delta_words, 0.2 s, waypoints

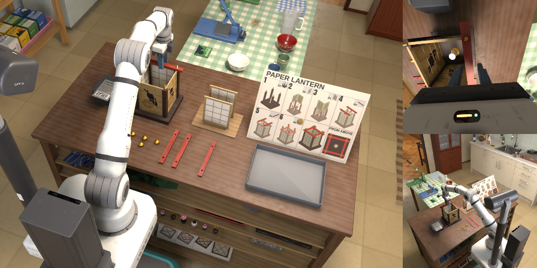R -92 1082 1296, 0 100 0, 34 0 94, 35. Base. Camera 1282, 5 76 64, 100 -6 0

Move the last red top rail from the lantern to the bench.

R right 0 ccw 1 close 35 B501500500
